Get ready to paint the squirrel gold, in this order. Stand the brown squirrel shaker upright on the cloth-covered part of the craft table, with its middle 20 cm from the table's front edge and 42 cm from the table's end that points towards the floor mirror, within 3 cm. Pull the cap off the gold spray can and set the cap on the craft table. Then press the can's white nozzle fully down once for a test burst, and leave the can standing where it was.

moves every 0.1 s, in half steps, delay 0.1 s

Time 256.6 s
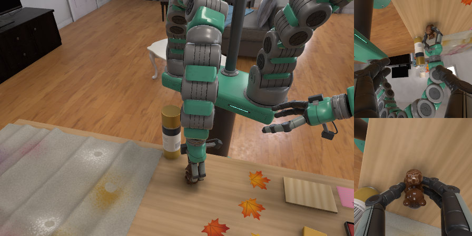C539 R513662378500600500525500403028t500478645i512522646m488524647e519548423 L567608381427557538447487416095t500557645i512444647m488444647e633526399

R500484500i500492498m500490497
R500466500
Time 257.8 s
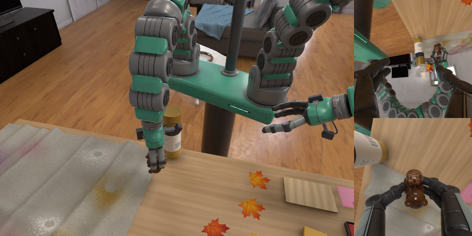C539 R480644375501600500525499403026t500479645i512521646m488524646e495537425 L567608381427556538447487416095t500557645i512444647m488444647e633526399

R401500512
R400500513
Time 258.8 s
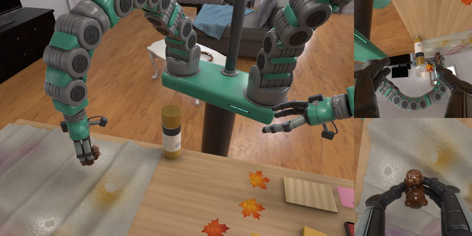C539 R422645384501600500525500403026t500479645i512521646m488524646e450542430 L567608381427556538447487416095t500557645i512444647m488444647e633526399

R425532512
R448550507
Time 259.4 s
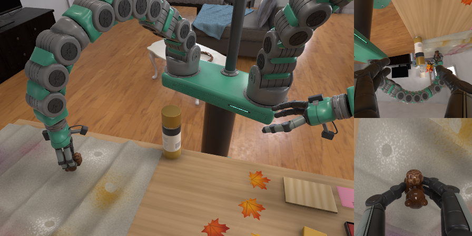C539 R409656385500600500525500403026t500479645i512521646m488524646e439551430 L567608381427557538447487416095t500557645i512444647m488444647e633526399

hold
hold
R500514500
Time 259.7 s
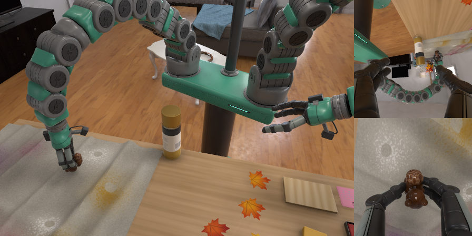C539 R409656386500600500525500403026t500479645i512521646m488524646e439552430 L567608381427557538447487416095t500557645i512444647m488444647e633526399

R500528500
R500528500
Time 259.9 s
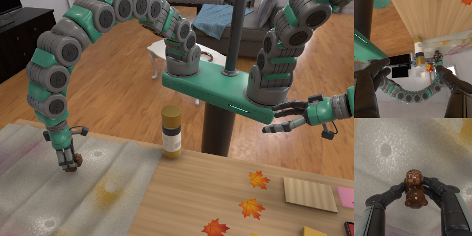C539 R409657385500600500525500403026t500479645i512521646m488524646e439552430 L567608381427557538447487416095t500557645i512444647m488444647e633526399

R500522500
R501514502
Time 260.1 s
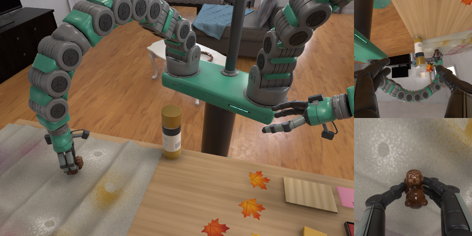C539 R409660385500600500525500403026t500479645i512521646m488524646e439554429 L567608381427557538447487416095t500557645i512444647m488444647e633526399

hold
hold
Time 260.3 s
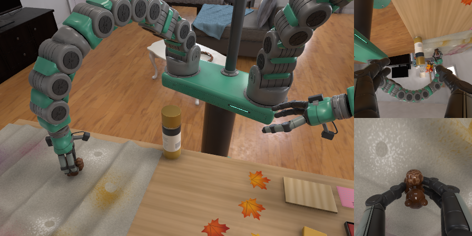C539 R409662385500600500525500403026t500479645i512521646m488524646e439555429 L567608381427557538447487416095t500557645i512444647m488444647e633526399

Rt500507498i500494498m500493498
Rt500499500i500499500m500499500
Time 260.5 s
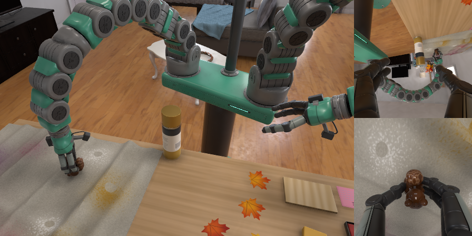C539 R409662386500600499525499403026t500479645i512521646m488524646e439555429 L567608381427557538447487416095t500557645i512444647m488444647e633526399

Ri500501500m500501500
Rt500499500i500502500m500502500
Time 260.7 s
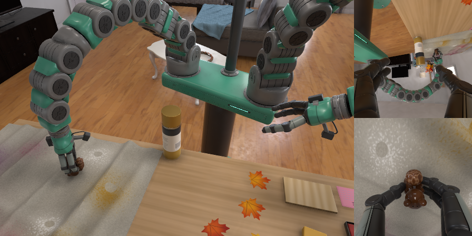C539 R409662386500600499525499403028t500477645i512522646m488524646e439555429 L567608381427557538447487416095t500557645i512444647m488444647e633526399

Rt500499500i500503500m500503500
Rt500498500i500503500m500503500
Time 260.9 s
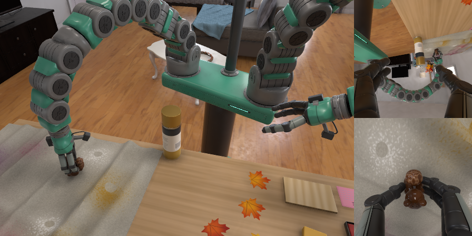C539 R410662386500600500525500403030t500477645i512523646m488525647e439555429 L567608381427557538447487416095t500557645i512444647m488444647e633526399

Rt500491500i500508500m500508500
Rt500492500
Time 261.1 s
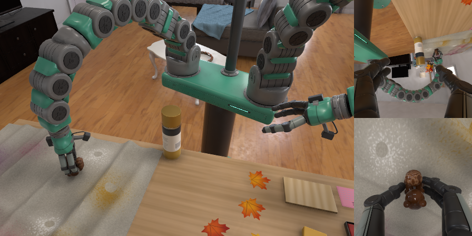C539 R410662386500600500525500403033t500475645i512525646m488527647e439555429 L567608381427557538447487416095t500557645i512444647m488444647e633526399

Rm500504500
hold
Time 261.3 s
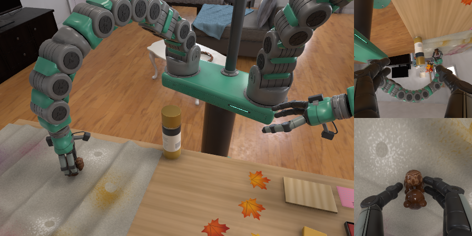C539 R410662386500600500525500403046t500469645i512530647m488532647e439555429 L567608381427557538447487416095t500557645i512444647m488444647e633526399

R500490500t500495500i500505500m500503500 L492502505502500499500
R500472500t500490500i500510500m500509500 L478506509503498501500e497506502
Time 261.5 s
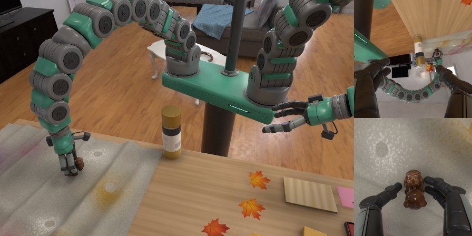C539 R410661386500600500525500403048t500467645i512532646m488533647e439555429 L566608381427557538447488416095t500557645i512444647m488444647e633526399

R500450500t500485500i500515500m500514500 L456510516504494502500e492510505
R499430498t500482500i500518500m500517500 L434514523506492501500e479512504
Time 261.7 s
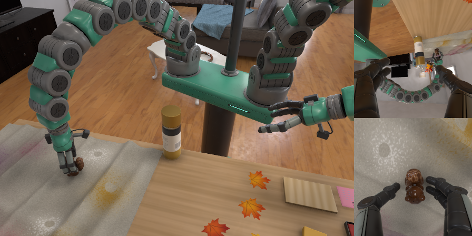C539 R410656386500600500525500403062t500460645i512539647m488539647e440552430 L562609383426555537449489415095t500557645i512444647m488444647e632527399

R502412499500506500500t500486500i500514500m500514500 L420518527506490501500
R511402503502512499500 L412520529507490503500
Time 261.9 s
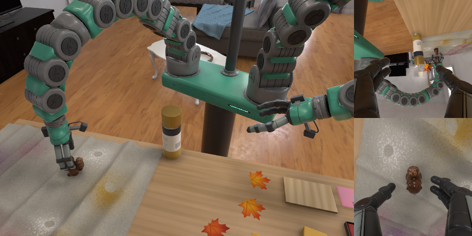C539 R410649386500600499524499403079t500451645i512547647m488547647e440549431 L555611385425555537451490414096t500557645i512444647m488444647e630528399

R527402505502516499500 L410526533507490503500
R543408508502518499500 L410534530507488503500
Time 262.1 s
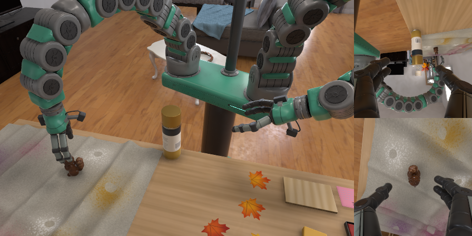C539 R411638386500600500519500402089t500446645i512552647m488552647e442542433 L545613388423553536454492412096t500557645i512444647m488444646e627530399

R561416514500518500500 L413542531508486502500
R574430517500518500500 L419552530508486502500
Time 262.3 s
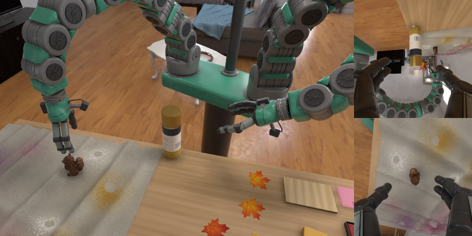C539 R417629387500600500512500401090t500446645i512553647m488553647e447535436 L535617392421550534458495410096t500557645i512444646m488444646e623533397

R585442519502516499500 L429560526507488503500e487570472
R593450520502516499500e582454522 L441562523506488501500e494578471
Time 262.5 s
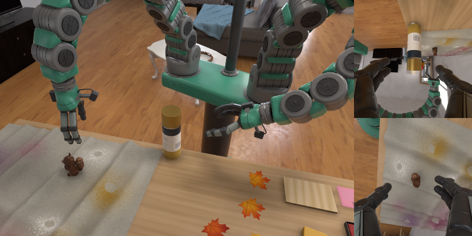C539 R428620390499600499504499400090t500446645i512553647m488553647e458525441 L525625396418548532463498407096t500557645i512444646m488444646e619544392

R593452520502516499500 L457554515504490500500
R592456522503516498500 L473542510503494501500
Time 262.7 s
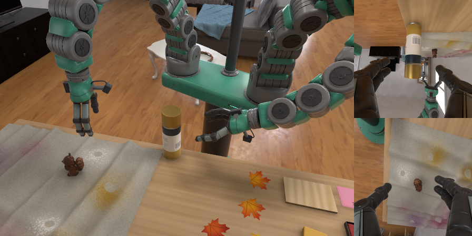C539 R436616392499600499499499400090t500446645i512553647m488553647e464522442 L521630397417547530465499406096t500557645i512444646m488444646e619548390

R597458522501516497500 L484526505500496500500
R598460521501516497500
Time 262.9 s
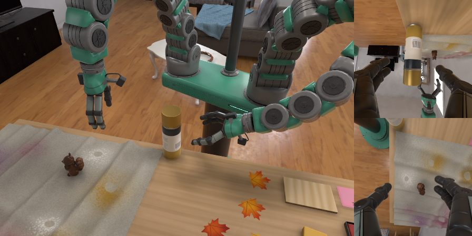C539 R446611394499600500494499400090t500446645i512553647m488553647e473518445 L518634398416546530467500406096t500557645i512444646m488444646e619555388

R599468523502516499500
R602474523502516499500
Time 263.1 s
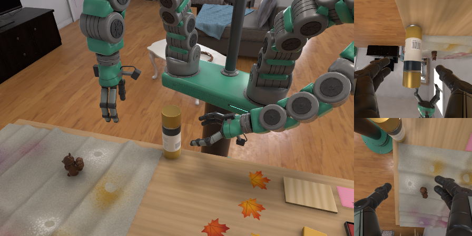C539 R457607397499600499488499401090t500446645i512553647m488553647e482514449 L518635398417547529467500406096t500557645i512444646m488444646e618556387

R602480523502516496500 L500500500
R603482525501516497500
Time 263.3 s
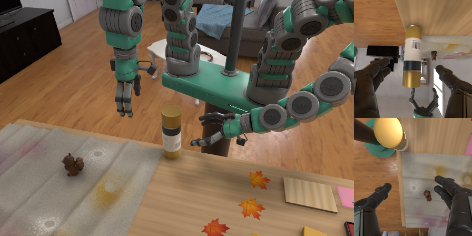C539 R468605400499600499482499402090t500446645i512553647m488553647e491511452 L518635398417547529467500406096t500557645i512444646m488444646e618556387

R600490524502516499500
R594496521502514499500
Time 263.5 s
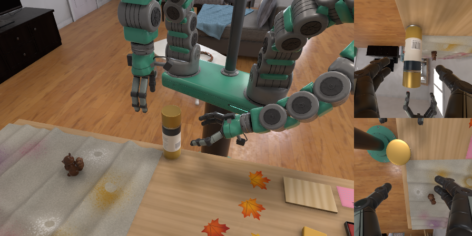C539 R479603403499600499476499403090t500446645i512553647m488553647e500509456 L518635398417547529467500405096t500557645i512444646m488444646e618556387

R577498518502512499500
R555500513502510499500
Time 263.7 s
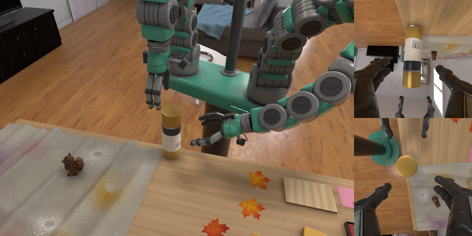C539 R488603405499600499471499404090t500446645i512553647m488553647e509508459 L518635398417547529467500405096t500557645i512444646m488444646e618556388

R533502508
hold
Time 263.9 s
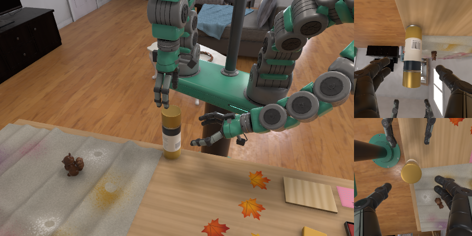C539 R494603406499600499468499405090t500446645i512553647m488553647e514508461 L518635398417547529467500405096t500557645i512444646m488444646e618556388

R503500501
hold
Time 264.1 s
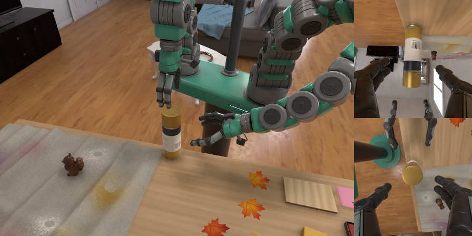C539 R494603406499600500468499405090t500446645i512553647m488553647e515508461 L518635398417547529467500405096t500557645i512444646m488444646e618556388

hold
R498516501 L486508504
R498534501t500501500i500499500m500499500 L469518510t500497500i500503500m500503500
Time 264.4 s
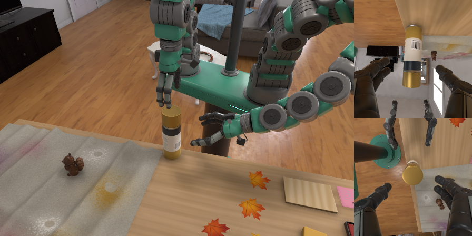C539 R494603406500600500468500405090t500446645i512553647m488553647e515509461 L518635398416547529468500405096t500557645i512444646m488444646e618557387

R499546503 L456526516t500493500
R500550500t500503500i500497500m500498500 L446532520t500495500
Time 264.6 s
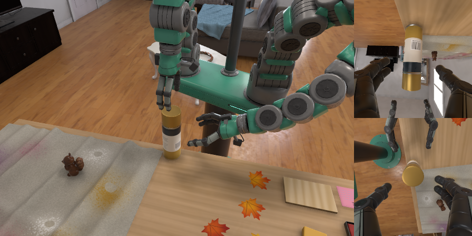C539 R494608406500600500468500405089t500446645i512552647m488553647e515511459 L513637399416547529467500405093t500556645i512445646m488445646e615561385

R500548500t500504500i500498500 L445532521t500499500
R498546501t500511500i500493500m500493500 L449530520t500493501i500507501m500507501
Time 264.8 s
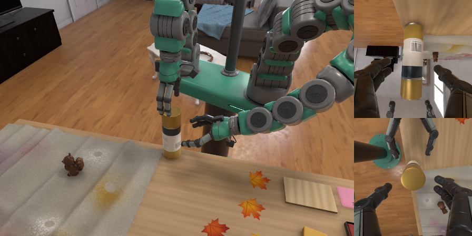C539 R494613406500600500468500405087t500448645i512551647m488552647e515513457 L507641402416547529467500406088t500552645i512447646m488447646e610566383

R498538501t500503500i500496500m500496500 L457524518t500501500i500503500m500503500
R500530500t500501500i500495500m500495500 L464518513t500498500i500505500m500505500
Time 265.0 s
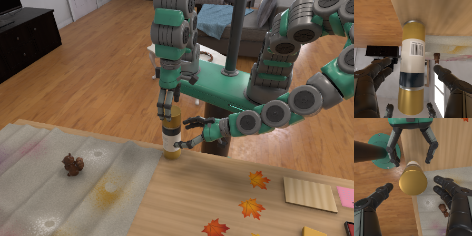C539 R494617406500600500468500405082t500451645i512550647m488550647e514514457 L503643403417547529467500406087t500552646i512448647m488448647e608568382

R502526499t500499500i500495500m500495500 L471516511t500499500i500504500m500504500
R502522499t500501500i500495500 L478514509i500505500m500505500
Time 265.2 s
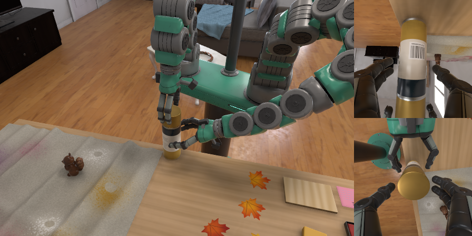C539 R494621407500600500468500405077t500453645i512547647m488547647e514516455 L499645405417547529467500406082t500550646i512451647m488451647e605572381

R500512500t500502500i500495500m500495500 L487508506t500497500i500505500m500505500
Rt500504500i500495500m500495500 Lt500497500i500505500m500505500
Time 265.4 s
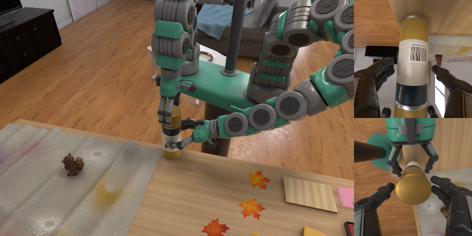C539 R494623406500600500468500405074t500453645i512544647m488544647e514517454 L496647406416547529467500406078t500549646i512454647m488454647e603574380

Ri500495500m500495500 Lt500497500i500505500m500505500
Rt500505500i500495500m500495500 Lt500497500i500505500m500505500
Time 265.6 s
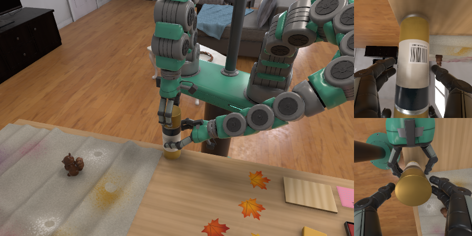C539 R494624406500600500468500405070t500454645i512541647m488542647e514517454 L496647406416547529467500405074t500547646i512456647m488456647e603575380

R500500500t500505500i500495500m500495500 Lt500497500i500505500m500505500
Rt500505500i500495500m500495500 Lt500497500i500505500m500505500
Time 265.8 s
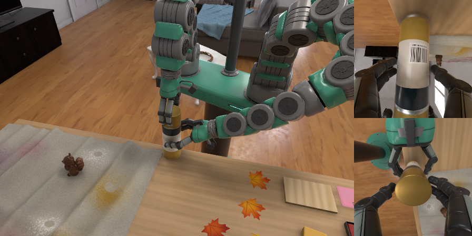C539 R494624406500600500468500405065t500457645i512538647m488539647e514517454 L496647406416547529467500405070t500546646i512459647m488459647e603575380

Rt500505500i500501500m500495500 Lt500496500i500501500m500505500
Rt500502500i500498500m500498500 Lt500495500m500500499
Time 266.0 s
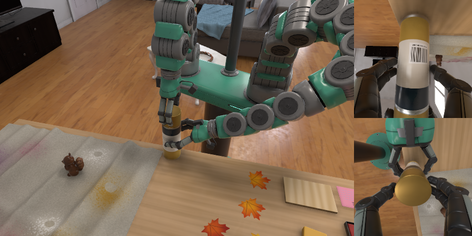C539 R494624406500600500468500405061t500459645i512537647m488537647e514517454 L496647406416547529467500405066t500544646i512461647m488461647e603575380

Rt500513498i500490498m500490498 Lt500495500i500499500m500499500
Rt500523495i500481496m500482496 Lt500499500
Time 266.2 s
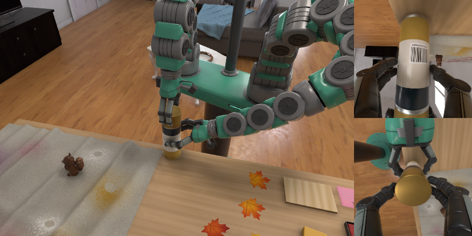C539 R494624406500600500468500405059t500461645i512537647m488537647e514517454 L496647406416547529467500405063t500541646i512460647m488461647e603575380

Rt500528493i500477495m500478495 Lt500490499i500509499m500510499
Lt500480496i500518497m500519497
Rt500528492i500477495m500477495 Lt500472492i500524495m500523495
hold
Lt500471492i500524495m500524495
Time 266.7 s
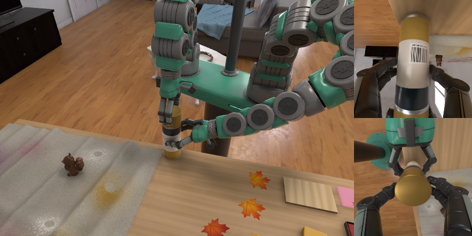C539 R494624406500600500468500405056t500462645i512536646m488535646e514517454 L496647406417547529467500405059t500538645i512462646m488463646e603575380

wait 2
R500492500
R500484500 L500502500
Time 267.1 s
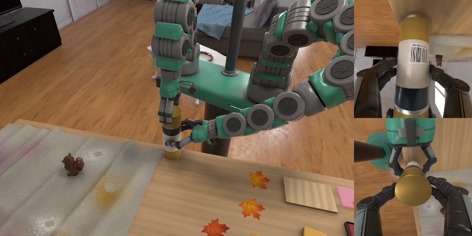C539 R494624406500600500468500405056t500462645i512536646m488535646e514517454 L496647406417547529467500406059t500538645i512462646m488463646e602574380

R500478500 L500502500500498500500
R500472500
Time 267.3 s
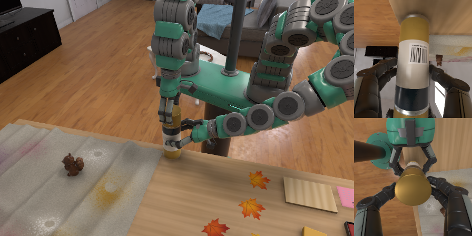C539 R494623406500600500468500405056t500463645i512536646m488535646e514517455 L496647406417547529467500406059t500538645i512462646m488463646e602574380

R499466498
R499456498
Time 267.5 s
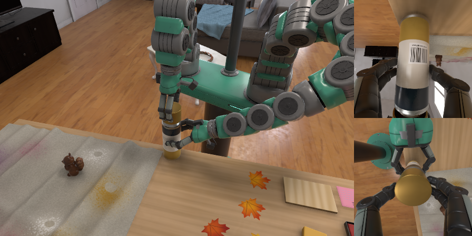C539 R494620407500600500468500405055t500463645i512536646m488535646e515515456 L496647406416547528468500405059t500538645i512462646m488463646e603575380

R500456500
R500466500
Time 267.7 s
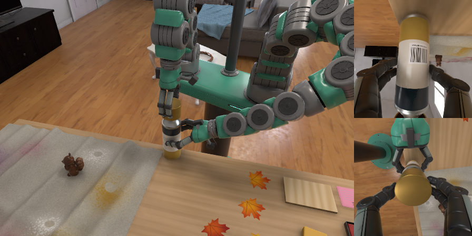C539 R494615406499600499468499405055t500463645i512536646m488535646e515513458 L496647406416547528468500405059t500538645i512462646m488463646e603575380

R500482500
hold
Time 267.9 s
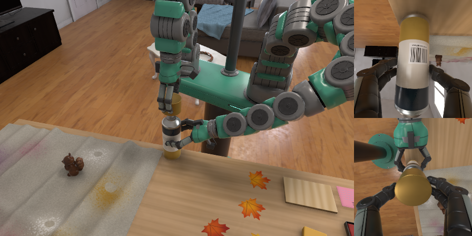C539 R494610406499600500468499405055t500463645i512536646m488535646e515511459 L496647406416547528468500405059t500538645i512462646m488463646e603575380

hold
hold
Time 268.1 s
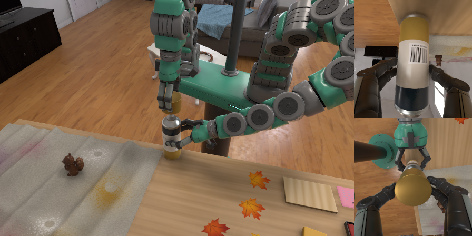C539 R494610406499600500468500405055t500463645i512536646m488535646e515511459 L496647406416547528468500405059t500538645i512462646m488463646e603575380

R498500482
R495500463
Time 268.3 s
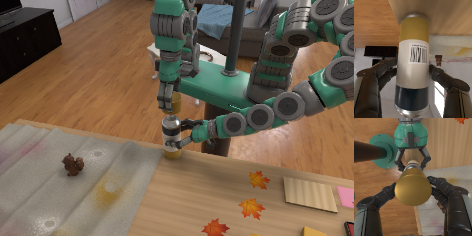C539 R494610406499600500468500405055t500463645i512536646m488535646e515511459 L496647406416547528468500405059t500538645i512462646m488463646e603575380

R492500442
R488500425
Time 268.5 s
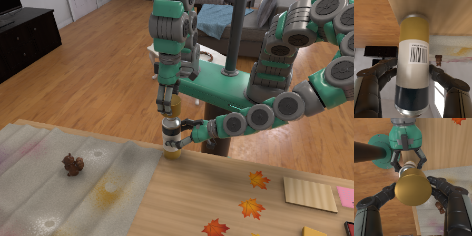C539 R494610401499600500468500405055t500463645i512536646m488535646e513512456 L496647406416547528468500405059t500538645i512462646m488463646e603575380

R484504411499500498500
R484510406
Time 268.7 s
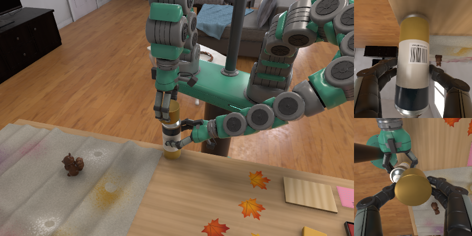C539 R492610392500600501468501405055t500463645i512536646m488535646e510514449 L496647406416547528468500405059t500538645i512462646m488463646e603575380

R485520405
R486532407
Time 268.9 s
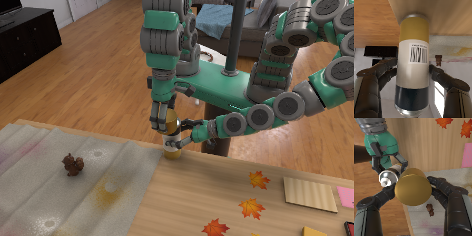C539 R491611382500600501468501405055t500463645i512536646m488535646e505519441 L496647406416547528468500405059t500538645i512462646m488463646e603575380

R488554420
R490572435
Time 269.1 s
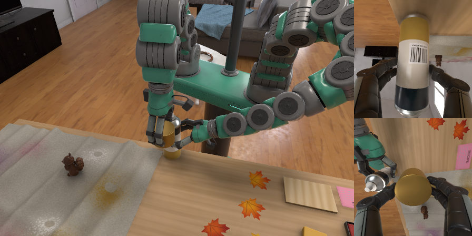C539 R489617370500600502468502405055t500463645i512536646m488535646e498528428 L496647406416547528468500405059t500538645i512462646m488463646e603575380

R491584456
R495594470
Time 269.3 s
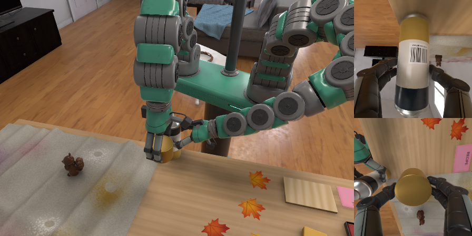C539 R488624366500600502468502405055t500463645i512536646m488535646e497532425 L496647406416547528468500405059t500538645i512462646m488463646e603575380

R498596485
R498600494
